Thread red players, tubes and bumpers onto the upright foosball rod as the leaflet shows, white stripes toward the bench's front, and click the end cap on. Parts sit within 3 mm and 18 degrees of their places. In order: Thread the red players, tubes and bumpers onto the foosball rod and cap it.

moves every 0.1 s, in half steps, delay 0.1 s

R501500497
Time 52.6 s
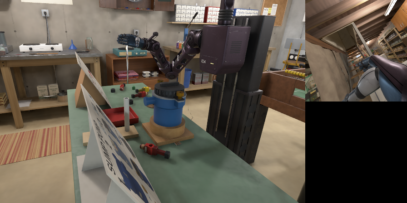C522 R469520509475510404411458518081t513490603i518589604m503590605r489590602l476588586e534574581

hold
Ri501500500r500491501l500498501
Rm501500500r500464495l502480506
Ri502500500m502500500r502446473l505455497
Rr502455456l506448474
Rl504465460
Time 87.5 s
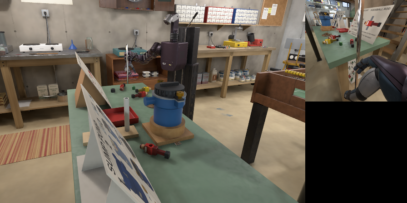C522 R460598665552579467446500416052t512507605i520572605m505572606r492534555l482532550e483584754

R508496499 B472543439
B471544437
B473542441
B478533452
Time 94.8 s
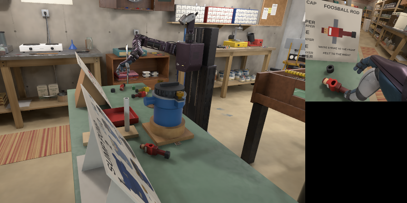C522 R448586600498587450400500504052t512507605i520572605m505572606r492534555l482532550e472533688

R504524490
R502512495
R501504497
hold
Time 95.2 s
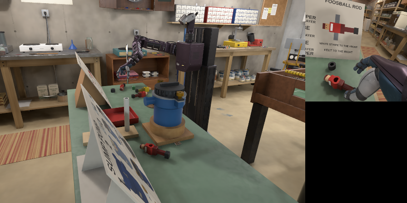C522 R449590598498587450400500504052t512507605i520572605m505572606r492534555l482532550e472535685

R504498499
hold
R501508493t500505500i500495500m500495500
R500524483
R498540473i500495500m500495500
R497546467t500504500i500495500m500494500
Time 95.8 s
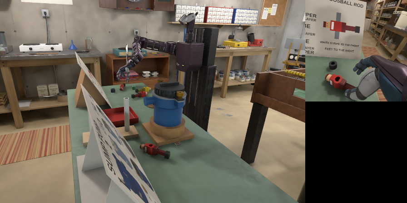C522 R448593596498587450400500503044t512511605i520568605m505568606r492534555l482532550e472537683

R498544468t500504500i500495500m500494500
R500536474500502500500t500504500i500495500m500494500
R502524484t500504500i500495500m500494500
R503510492t500504500i500495500m500494500e503500490
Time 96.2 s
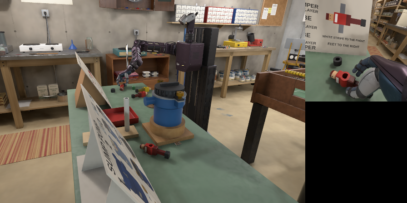C522 R448602590498587450400500504034t512515605i520562605m505561606r492534555l482532550e472543676

Rt500504500i500495500m500494500
R502498499t500505500i500495500m500494500
Rt500505500i500495500m500494500
Rt500505500i500495500m500494500
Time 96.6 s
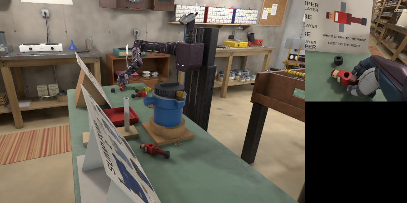C522 R448603590498587450400500504023t512520605i520556605m505554606r492534555l482532550e472543675

Rt500505500i500494500m500494500
Rt500505500i500494500m500494499
Rt500500499i500494500m500499499
Rt500506499i499498499m500496498
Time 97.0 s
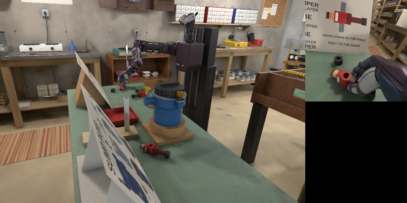C522 R448603590498587450400500504015t513522605i520550606m505549606r492534555l482532550e472543675

Rt501515496i499495498m500493497r500500499l500501499
Rt502524492i498492496m500489495r500500497l501500498
R502488499t503525491i498490496m499488494
R502470499i498489496m499487494l501500498
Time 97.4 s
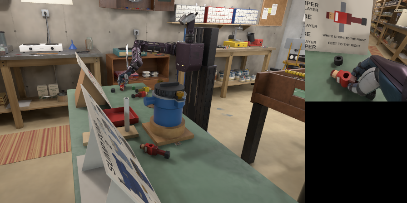C522 R448603590498587450400500504013t513524605i520550605m506549606r492534554l482533549e472543675

R503444503r500500498l500500498
R507422506500498500500r500500498l500500498
R508406510r500500498l500500498e505444524
R510396513501496502500e509436527
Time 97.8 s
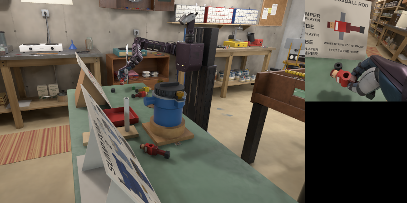C522 R448593590498587450400500504013t513524605i520550605m507549606r492534552l482533546e473539677

R510392515501494502500r500500498l500501498e511438528
R507392519502492499500e512446530
R502392521502492499500e513450533
R496390523502490499500r500501498l500501499e514454535
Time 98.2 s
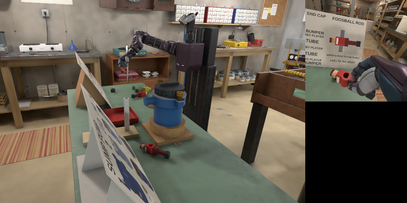C522 R449570594500587451400500499013t513524605i520550605m507549606r492534549l482534544e475526683

R491394527502488499500e513462538
R484396535500484500500e511468543
R477406546500482500500
R472414559500482500500m497486493r499501499l500501499
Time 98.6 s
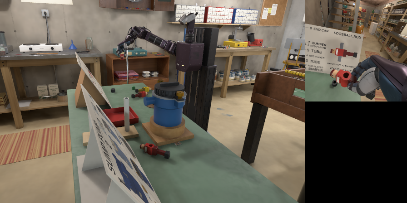C522 R447549600505587451400500490013t513524605i520550605m507549606r492534548l482534543e477518690

R470424570500480500500
R472434580500480500500
R475444588500480500500m501488494r500501500
R480454594500482500500
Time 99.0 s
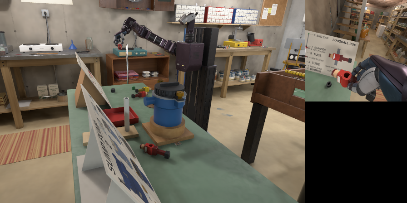C522 R441534615512587452403501477012t513524605i520550606m502548606r491535547l482535543e478517702

R484462599498482501500e514512572
R491466601498484501500
R499472593500486500500
R504478580500488500500
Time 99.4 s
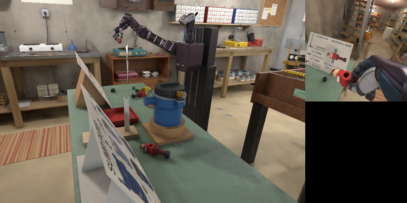C522 R437527635517587453406500466013t514524605i520550606m505548606r492536547l482535542e480520716

R511486560500492500500e518504545
R516492539500496500500e516500535
R514494520e513496521
R509498507502498499500t500524491
